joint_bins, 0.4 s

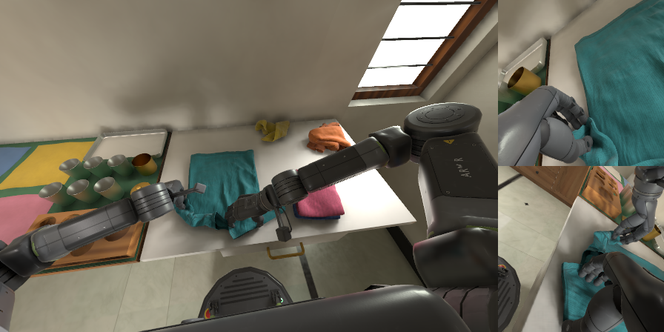R joints 94 38 -122 129 55 -30 26, 287 -32 846, -2 1 -100, 18 98 0, 70, tips 15 4 124, 21 89 126, 4 89 125, -13 90 122, -28 91 108. L joints 49 49 -70 130 24 -92 83, 394 180 847, -2 -1 -100, -98 -21 2, 17, tips 14 -31 124, 21 -63 125, 4 -63 125, -12 -57 121, -28 -62 109. Torso joints 294. Base. Head -8 48. Camera 88 -11 1381, 63 -9 -77, -14 -99 1

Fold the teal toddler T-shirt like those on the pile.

128 128 128 128 128 128 128 187 128 128 128 128 128 128 128 128 128 128 128 128 128 128 128 127 128 128 131 127 126 129 14 128 125 128 128 132 128 128 133 128 128 134 129 129 133 128 128 128 128 128 128 128
